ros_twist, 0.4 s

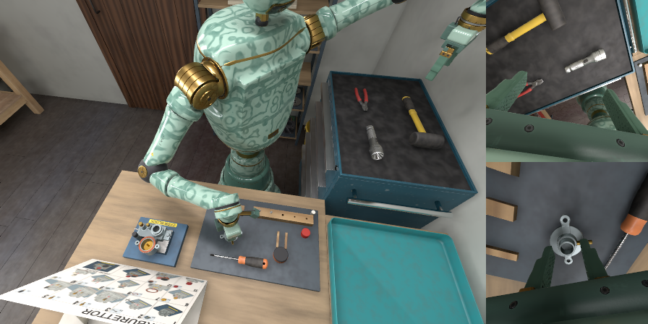R 298 -351 54, 0 1 -100, 94 -35 0, 38. L 458 361 476, 0 0 -100, 0 -100 0, 110. Base. Camera 554 -514 867, -45 39 -80, 66 75 0

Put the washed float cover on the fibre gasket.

right_twist: {linear: {x: 0.000, y: 0.001, z: -0.017}, angular: {x: 0.00, y: 0.00, z: 0.00}}
right_gripper: {position: 0.038}
left_twist: {linear: {x: 0.000, y: 0.000, z: 0.000}, angular: {x: 0.00, y: 0.00, z: 0.00}}
left_gripper: {position: 0.110}
cmd_vel: {linear: {x: 0.000, y: 0.000}, angular: {z: 0.000}}
